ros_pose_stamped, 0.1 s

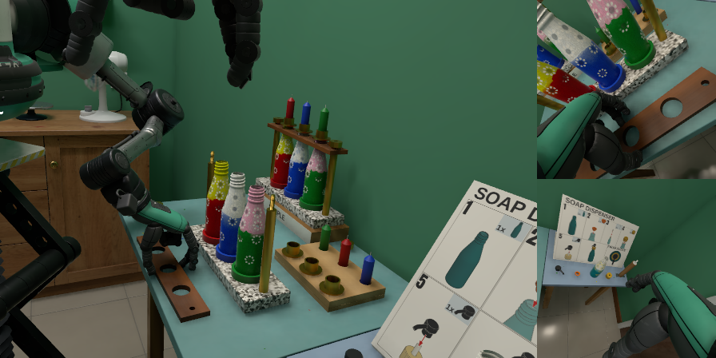R 473 -302 419, 0 1 -100, 100 0 0, 96, tips 15 -12 123, 24 105 124, 6 106 125, -10 40 66, -21 39 59. L 341 87 16, 1 1 -100, -82 -57 -1, 53, tips 15 -16 124, 24 -90 126, 6 -76 125, -10 -40 65, -21 -39 58. Base. Camera 589 -588 435, -10 95 -31, 99 14 9
right_pose: {position: {x: 0.4725, y: -0.3017, z: 0.4190}, orientation: {x: -0.707, y: -0.707, z: -0.002, w: 0.003}}
right_gripper: {position: 0.0960}
right_thumb: {thumb_x: 0.0150, thumb_y: -0.0123, thumb_z: 0.1230}
right_index: {index_x: 0.0237, index_y: 0.1054, index_z: 0.1243}
right_middle: {middle_x: 0.0061, middle_y: 0.1063, middle_z: 0.1253}
right_ring: {ring_x: -0.0100, ring_y: 0.0404, ring_z: 0.0663}
right_little: {little_x: -0.0211, little_y: 0.0388, little_z: 0.0594}
left_pose: {position: {x: 0.3413, y: 0.0873, z: 0.0159}, orientation: {x: -0.886, y: 0.464, z: -0.002, w: 0.005}}
left_gripper: {position: 0.0527}
left_thumb: {thumb_x: 0.0154, thumb_y: -0.0155, thumb_z: 0.1243}
left_index: {index_x: 0.0237, index_y: -0.0904, index_z: 0.1258}
left_middle: {middle_x: 0.0062, middle_y: -0.0760, middle_z: 0.1253}
left_ring: {ring_x: -0.0102, ring_y: -0.0402, ring_z: 0.0646}
left_little: {little_x: -0.0213, little_y: -0.0391, little_z: 0.0582}
base: {forward: 0.0000, left: 0.0000, turn_left: 0.000}

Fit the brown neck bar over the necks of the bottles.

right_pose: {position: {x: 0.4724, y: -0.3016, z: 0.4188}, orientation: {x: -0.707, y: -0.707, z: -0.002, w: 0.003}}
right_thumb: {thumb_x: 0.0149, thumb_y: -0.0120, thumb_z: 0.1231}
right_index: {index_x: 0.0231, index_y: 0.1056, index_z: 0.1243}
right_middle: {middle_x: 0.0059, middle_y: 0.1063, middle_z: 0.1253}
right_ring: {ring_x: -0.0102, ring_y: 0.0400, ring_z: 0.0656}
right_little: {little_x: -0.0216, little_y: 0.0385, little_z: 0.0600}
left_pose: {position: {x: 0.3413, y: 0.0873, z: 0.0163}, orientation: {x: -0.886, y: 0.464, z: -0.002, w: 0.005}}
left_gripper: {position: 0.0319}
left_thumb: {thumb_x: 0.0161, thumb_y: -0.0362, thumb_z: 0.1205}
left_index: {index_x: 0.0229, index_y: -0.0816, index_z: 0.1266}
left_middle: {middle_x: 0.0062, middle_y: -0.0644, middle_z: 0.1217}
left_ring: {ring_x: -0.0102, ring_y: -0.0402, ring_z: 0.0616}
left_little: {little_x: -0.0208, little_y: -0.0399, little_z: 0.0563}
base: {forward: -0.0001, left: -0.0001, turn_left: 0.000}
